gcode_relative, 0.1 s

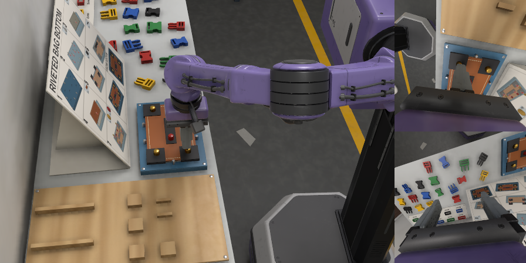R 597 -265 1105, 0 0 -100, 0 100 0, 94. L 492 141 906, 1 0 -100, 100 7 1, 0. Base. Camera 511 1043 1848, -3 -70 -71, -100 4 1

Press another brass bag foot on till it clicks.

T2 G91 G1 X-0.3 Y0.5 Z-2.0
